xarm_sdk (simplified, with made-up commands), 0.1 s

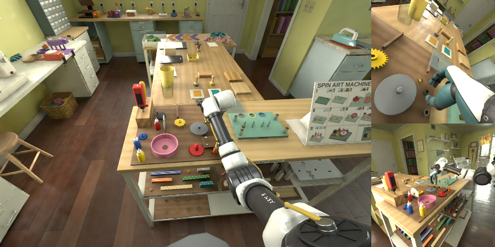R 596 -415 56, 0 0 -100, 90 -45 0, 28, tips 15 25 124, 24 69 125, 6 69 125, -10 40 65, -21 39 60. Base. Head -23 42. Camera 76 -37 617, 67 -28 -69, -39 -92 0
arm.set_servo_cartesian([596.2, -415.3, 55.7, -180.0, -0.1, 63.5])
arm.set_gripper_position(250)
arm.move_thumb(15.0, 25.4, 124.4)
arm.move_index(23.5, 68.9, 125.5)
arm.move_middle(6.3, 68.5, 125.3)
arm.move_ring(-10.3, 40.3, 65.4)
arm.move_little(-21.3, 39.1, 59.6)
base.move(0.0, 0.0, 0.0)
head.move(-22.9, 42.4)

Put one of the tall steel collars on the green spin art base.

arm.set_servo_cartesian([596.2, -415.7, 54.7, -180.0, -0.1, 63.5])
arm.set_gripper_position(265)
arm.move_thumb(14.4, 24.7, 124.4)
arm.move_index(23.5, 68.8, 125.5)
arm.move_middle(6.3, 68.7, 125.0)
arm.move_ring(-10.1, 40.3, 65.9)
arm.move_little(-21.1, 39.0, 59.8)
